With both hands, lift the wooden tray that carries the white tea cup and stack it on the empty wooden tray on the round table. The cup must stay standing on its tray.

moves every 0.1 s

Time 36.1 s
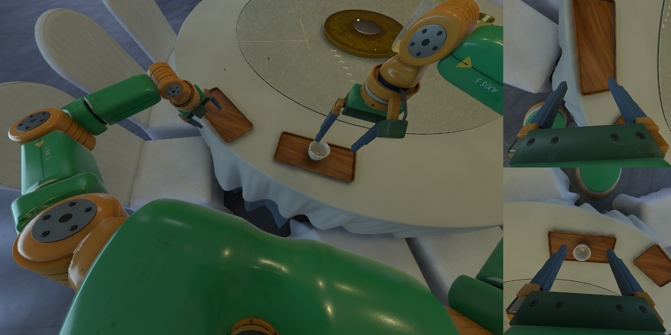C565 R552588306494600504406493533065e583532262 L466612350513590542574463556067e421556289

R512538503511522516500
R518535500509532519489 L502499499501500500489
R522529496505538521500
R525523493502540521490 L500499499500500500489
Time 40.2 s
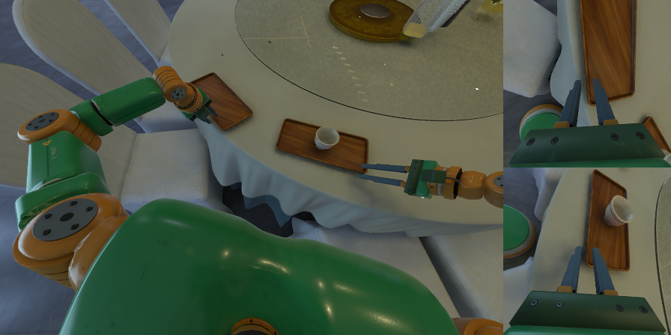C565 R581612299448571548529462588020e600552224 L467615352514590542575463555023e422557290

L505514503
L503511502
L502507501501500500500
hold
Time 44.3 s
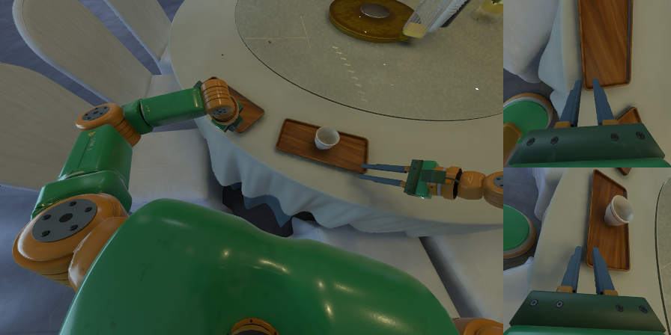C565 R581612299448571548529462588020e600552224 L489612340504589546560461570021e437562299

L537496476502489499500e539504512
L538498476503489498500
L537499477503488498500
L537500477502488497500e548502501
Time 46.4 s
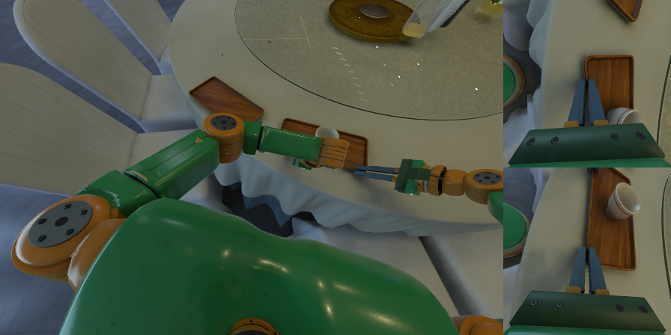C564 R582618303448571548530463588005e599555231 L533619320490584553529451582006e488563294

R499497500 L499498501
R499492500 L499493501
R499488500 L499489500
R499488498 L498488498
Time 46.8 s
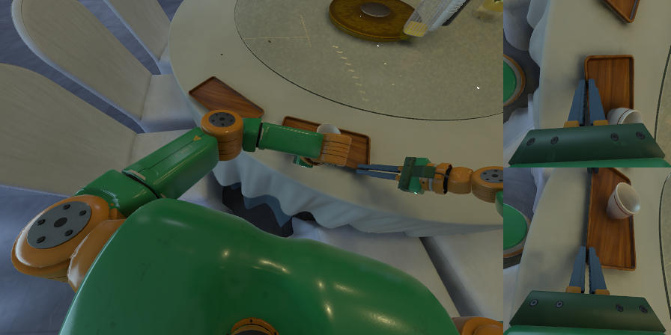C565 R581615303448572547530463588005e599553228 L532616319490585552529452583005e487562294

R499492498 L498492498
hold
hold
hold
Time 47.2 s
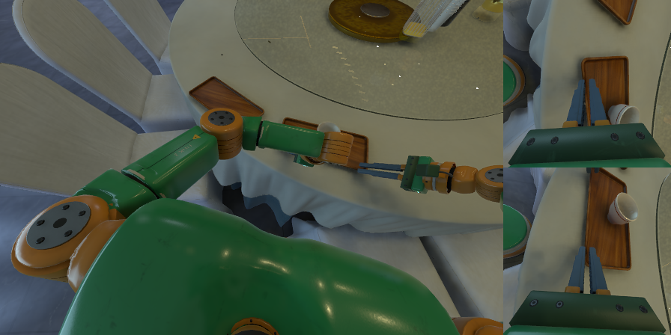C565 R582614303448571548530463588007e599553228 L532615320491584553529451583008e487561295

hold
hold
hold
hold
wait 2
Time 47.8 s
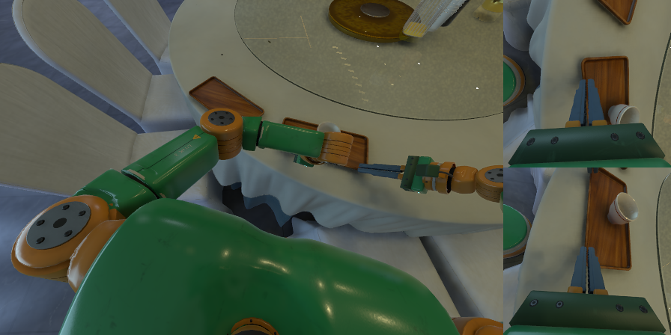C565 R582614303448571548530463588003e599553228 L532615320491584553529451582003e487561294

hold
R498499499501500500521 L499500499500500500521
hold
hold
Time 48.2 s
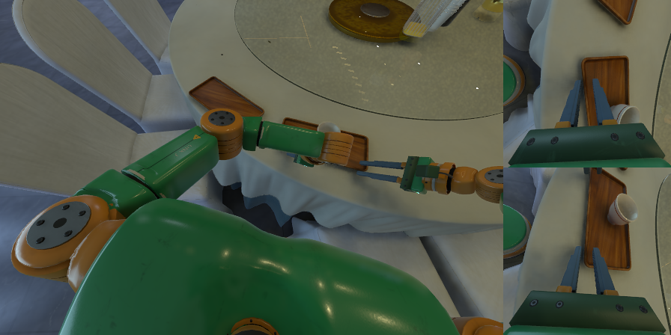C565 R581614303448571548530462588021e599553228 L532615320490584553529452583021e487561294

hold
R499500500
R500504501 L499504500500499500500
R501510502500499500500 L499510500
R501511503 L500511501500499499500
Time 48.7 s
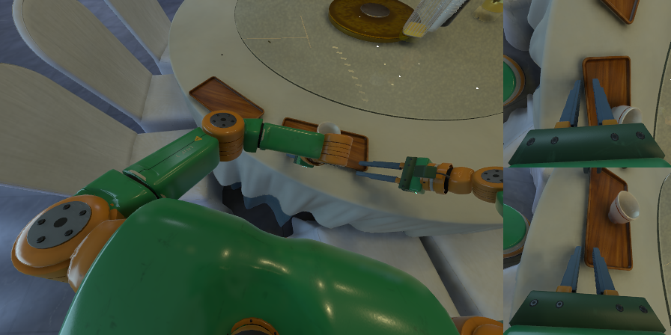C565 R582616304448571548530462588021e599554230 L532617320490584553528452583021e487562294

R501508502 L500508502
R500504501500500499500 L499505501
R500503500499500499479 L499504501500500500479
hold
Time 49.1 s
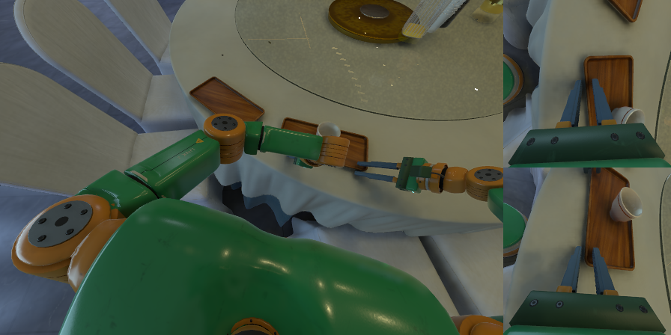C564 R583618305448571548529462588021e599555233 L533619321490584553527451583019e488563294

R500503501 L500502502
hold
hold
hold
R499497501 L500497501
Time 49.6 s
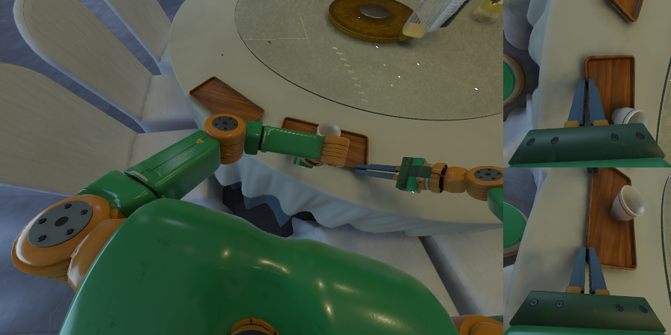C564 R583618305448571547529463588006e599555232 L533619321490585552528452583005e488563294

R499492501 L500493501
R498489500 L499489500
R497488498 L498488498
R498492498501500500500 L498491497
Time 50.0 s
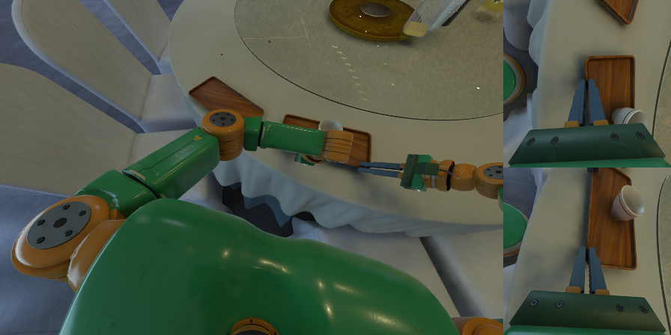C565 R583614304448571547529463588006e599554230 L533615320490585552528452583005e487561294

hold
L500499500
hold
R498499499
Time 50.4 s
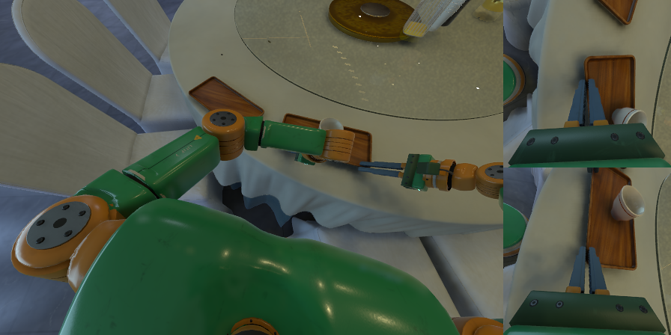C565 R583614304448571547529463588006e599554230 L533615321490585552528452583005e487561294

hold
R497498499 L498499499
R494496500500501500500 L495497501501501499500
R489494502500502500500 L490494504
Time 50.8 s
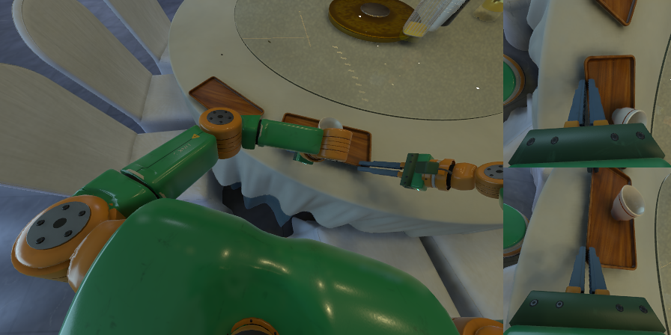C565 R582614304449571547529463588006e599553229 L532614321490585552528452583005e486561295

R482492504500503500500 L484492508501503500500
R475492506500504500500 L478492512500504500500
R467492507500505501500 L470493516500504500500
R461493509500505501500 L465494519501505500500
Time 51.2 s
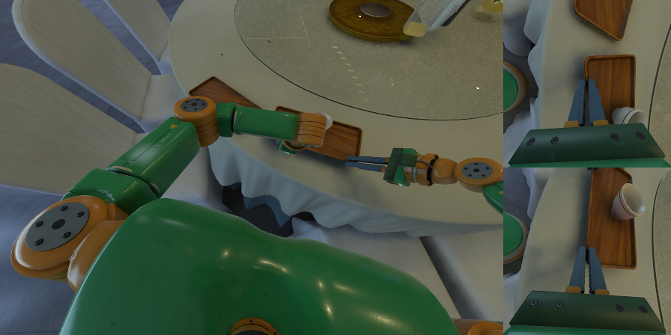C565 R570611308454573551535463586005e599552228 L521611327495585552534453581005e475560300

R457493510501506502500e500494511 L462495521502506500500
R455493510501506502500e498494516 L461496522502506501500e458492508
R455494510500506502500 L461497522501506501500
R453496510500506503500 L461498522501506501500
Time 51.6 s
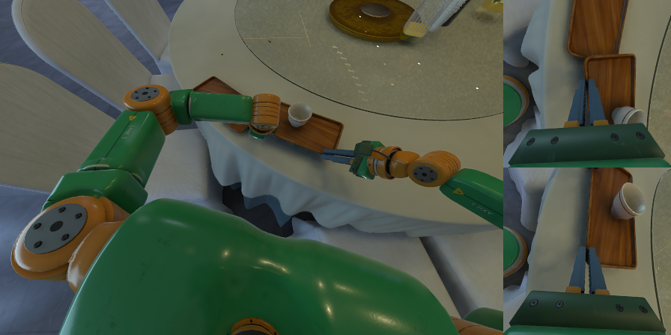C565 R553609313460573555543463582005e599549235 L506610337501585552541452578005e456557304

R453497509501506503500 L462499522502506501500
R453497509501506503500 L462499522502506501500
R453498510501506503500 L462499521502506501500
R454499511501506503500 L463500521502506501500
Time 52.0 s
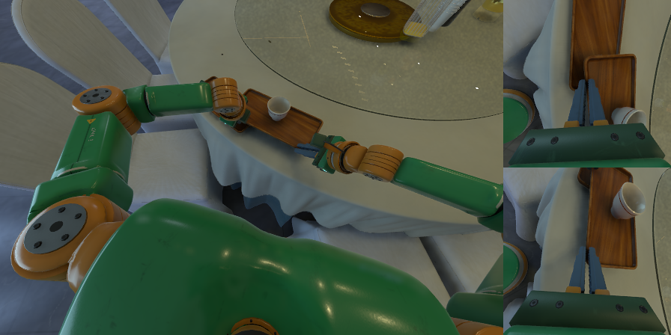C565 R534609317466573559552462577005e594553249 L490609347506585552549452573005e439555301

R455499512502506503500 L464501521501506500500
R456499512502505503500e471514533 L465502521501506500500
R458500512502505503500e468511530 L468502519502506500500
R460500511502505503500 L470502518502505501500
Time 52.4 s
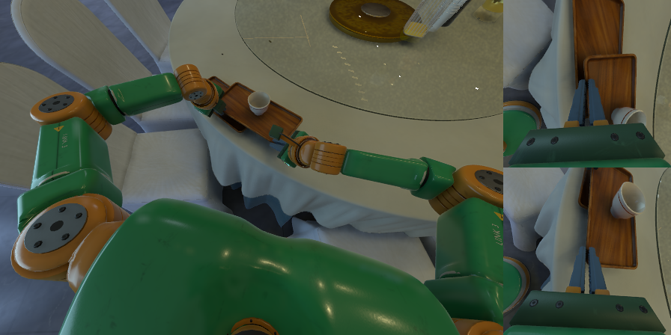C565 R516610323472573562559462571005e581559264 L475610357511585551556452568005e428554295

R466500509502504503500 L475503514501505501500
R473501507502503503500 L481503511501504500500
R481501505502502503500 L488502507
R488500504502501503500 L493501504501501500500
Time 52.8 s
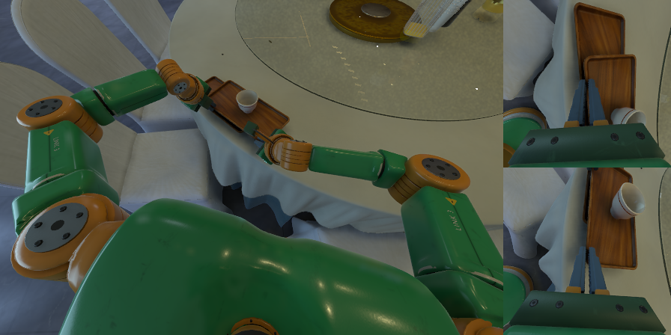C565 R505611325475573563563463568005e570562271 L467612362513585551560452565005e425553293

R494499502 L498501501501501500500
hold
hold
L502500497
R499498501 L501500498
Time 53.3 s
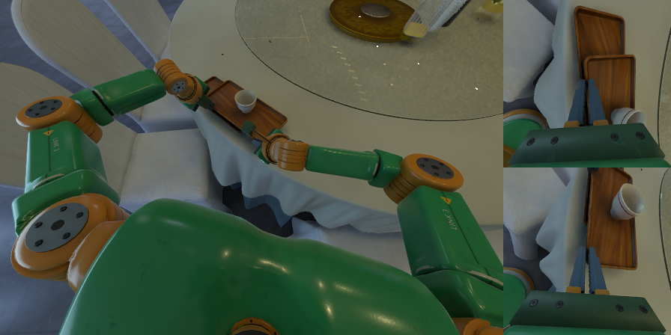C565 R504611326474573564563463568005e568563271 L466612362513585551560452564005e425553292

R497498503 L499500501
R494498507 L496500504
R489498511501500502500 L491500508500500500500
R486498514 L487500512
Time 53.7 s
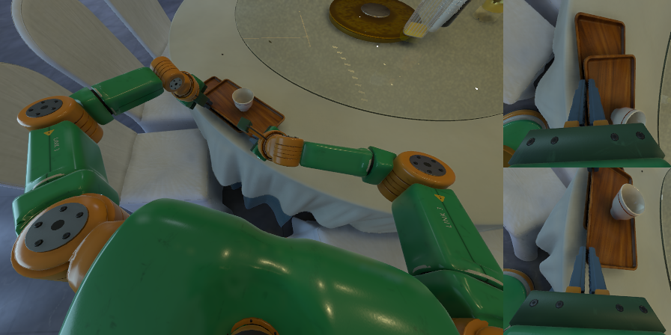C565 R501611328474573563563464568005e565563273 L463612365513585551560453564005e425553293

R483499517 L483499516
R480500519502501502500 L480500518500500501500
R479501519502501503500 L480501519
R481502519 L481502519
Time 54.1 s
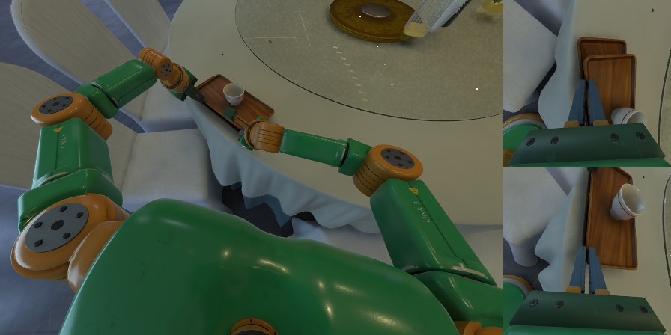C565 R493612336474573563564465568005e554563275 L454612373513586549561454564005e429554295

R484504516 L484505515501500500500
R488506511 L488508511
R494506506 L494508505
R498505501 L497507501
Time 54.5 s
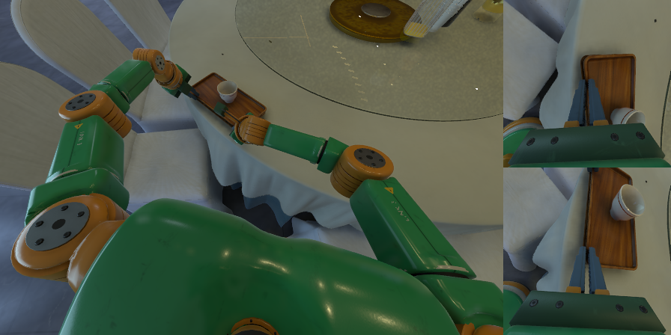C565 R487615342473573563564465568005e546564275 L449616379513586549561454564005e435556298

R500502499501501502500
L500502499501500501500
hold
hold
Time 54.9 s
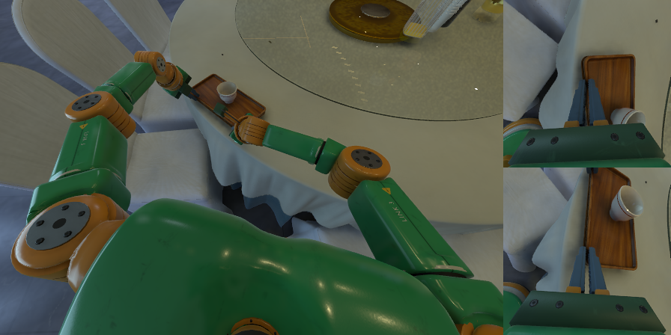C565 R487615343473572564564465568005e545564276 L448616380513586549561454564005e436556299

R501499499501500501500 L501500498500500500500
hold
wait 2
R501499498 L501499498
hold
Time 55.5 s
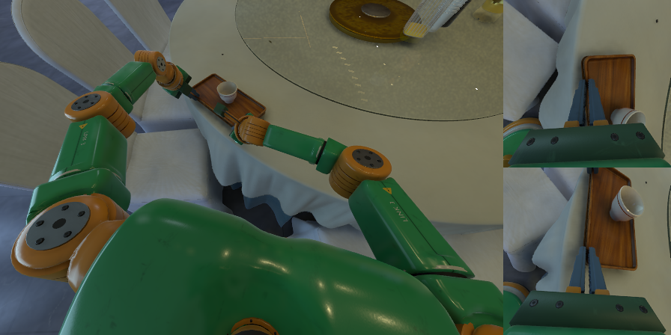C565 R487615342473572563564464568005e546564276 L449616379513586549561454564005e436556299

hold
hold
R501499498501500501513 L501499498500500500513
R501499499500500500500
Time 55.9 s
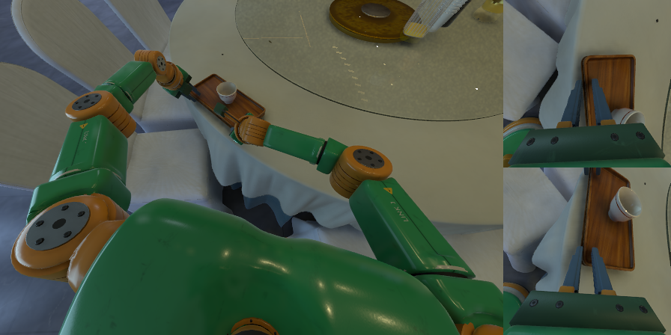C565 R487615342473572564564464568018e546564276 L449616379513586549561454564018e436556299

hold
R501498497500501501500 L499495496501500500500
R500492494 L496488493501500501500
R501482489 L495479487
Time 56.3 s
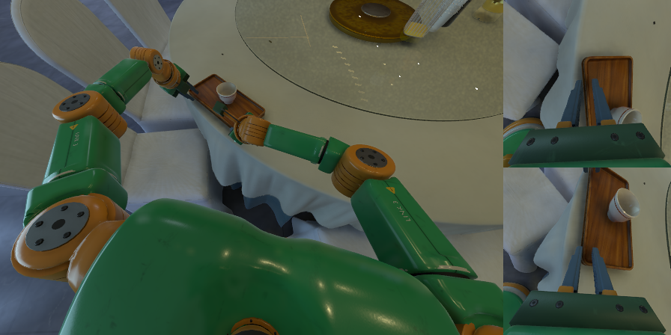C565 R487612340473572564565465568018e546563276 L447613378512586550562454564018e433555297

R503473484500500500539 L495471482500500500539
R504470482 L497468479500500500500
R505470482500500500540 L499468479500500500540
R505474485500500500530 L500474483500500500538
